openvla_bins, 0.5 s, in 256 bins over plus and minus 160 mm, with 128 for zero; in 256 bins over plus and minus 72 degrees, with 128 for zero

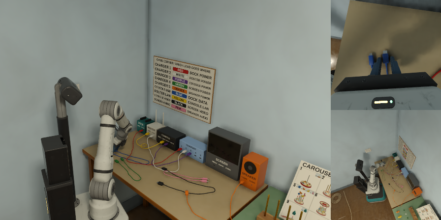R -346 273 1930, -40 74 54, 52 -30 80, 25. Base. Camera 970, 3 -93 -36

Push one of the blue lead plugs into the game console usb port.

128 128 128 128 128 128 18 128 128 128
